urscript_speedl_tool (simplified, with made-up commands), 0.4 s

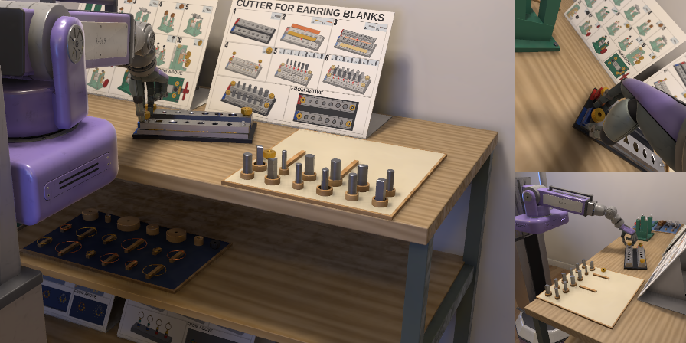R -247 572 1794, 1 100 2, 9 -2 100, 31, tips 15 24 122, 24 70 123, 6 70 123, -8 32 78, -18 32 70. Base. Camera 626, 0 37 93, 100 -1 0

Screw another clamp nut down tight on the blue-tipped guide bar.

speedl(in_tool([0.000, 0.001, -0.001, -0.01, 0.06, -1.92]), a=5)
rq_move(170)
set_thumb([0.000, 0.000, 0.000])
set_index([0.000, 0.000, 0.000])
set_middle([0.000, 0.000, 0.000])
set_ring([0.000, 0.000, 0.000])
set_little([0.000, 0.000, 0.000])
set_base([0.000, 0.000, 0.000])
